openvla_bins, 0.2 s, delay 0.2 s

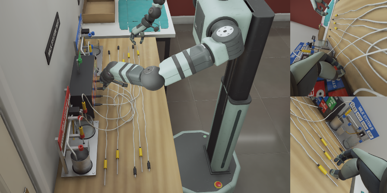R -42 -314 1743, 0 71 70, -99 9 -9, 22, tips 13 22 105, 20 57 105, 5 56 105, -8 34 55. L -207 -46 1511, -34 70 63, 7 69 -72, 0, tips 13 -33 104, 14 -46 105, 5 -38 53, -9 -32 50. Base. Camera 1039, 1 -73 -68

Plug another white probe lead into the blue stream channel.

128 128 128 128 128 128 70 128 128 128 128 128 128 128 128 128 128 128 128 122 128 127 128 128 128 0 128 128 128 128 128 128 128 128 128 128 128 128 128 128 128
